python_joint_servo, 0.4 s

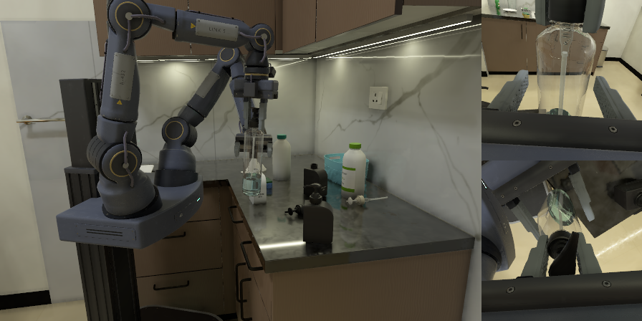R joints -54 25 -28 85 -5 85 130, 401 -47 307, -6 0 -100, 98 -19 -6, 30. L joints 4 32 13 126 95 53 22, 397 -50 231, 19 -98 -11, -98 -20 5, 80. Torso joints 493. Base. Camera 582 -911 411, -24 94 -22, 97 24 -3
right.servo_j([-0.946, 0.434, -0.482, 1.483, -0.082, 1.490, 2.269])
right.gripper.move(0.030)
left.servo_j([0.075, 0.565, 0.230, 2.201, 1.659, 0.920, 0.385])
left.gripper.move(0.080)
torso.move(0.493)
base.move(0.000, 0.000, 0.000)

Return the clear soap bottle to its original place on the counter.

right.servo_j([-0.958, 0.426, -0.476, 1.315, -0.083, 1.664, 2.272])
right.gripper.move(0.000)
left.servo_j([0.196, 0.466, 0.161, 2.244, 1.479, 1.033, 0.464])
